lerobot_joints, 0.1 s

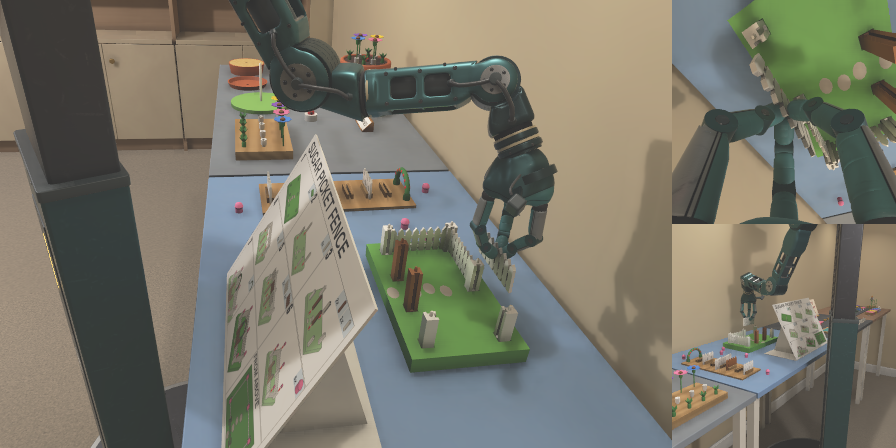R joints 46 24 77 -25 -69 -140, 390 -381 142, 0 0 -100, -11 99 0, 2, tips 0 -8 151, 11 6 152, -7 4 150. Torso joints 822. Base. Camera -196 -771 559, 50 70 -51, 83 -56 5
{"j1.pos": 45.8, "j2.pos": 23.9, "j3.pos": 76.8, "j4.pos": -24.9, "j5.pos": -69.5, "j6.pos": -139.8, "grip.pos": 1, "thumb_x.pos": 0.0, "thumb_y.pos": -7.7, "thumb_z.pos": 150.7, "index_x.pos": 10.6, "index_y.pos": 6.1, "index_z.pos": 152.2, "middle_x.pos": -6.7, "middle_y.pos": 3.9, "middle_z.pos": 150.3, "t1.pos": 821.8, "forward.pos": 0.0, "left.pos": 0.0, "turn_left.pos": 0.0}

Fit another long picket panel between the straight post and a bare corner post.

{"j1.pos": 46.6, "j2.pos": 24.5, "j3.pos": 74.6, "j4.pos": -25.0, "j5.pos": -67.9, "j6.pos": -139.4, "grip.pos": 0, "thumb_x.pos": 0.0, "thumb_y.pos": -0.7, "thumb_z.pos": 146.7, "index_x.pos": -2.5, "index_y.pos": -1.0, "index_z.pos": 145.1, "middle_x.pos": 2.2, "middle_y.pos": -1.1, "middle_z.pos": 144.4, "t1.pos": 821.8, "forward.pos": 0.0, "left.pos": 0.0, "turn_left.pos": 0.0}
